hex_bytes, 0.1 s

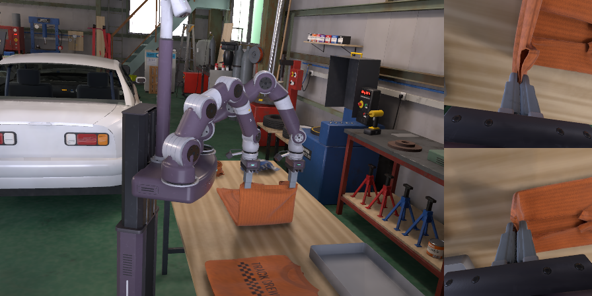R 153 625 1675, 0 100 1, -23 -1 97, 7. L 354 626 1718, 0 100 0, -23 0 97, 5. Base. Camera 1654, 2 27 96, 100 -7 0

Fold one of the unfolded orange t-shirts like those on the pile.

8008057FB800800800F18801808801800800800FFF800800800
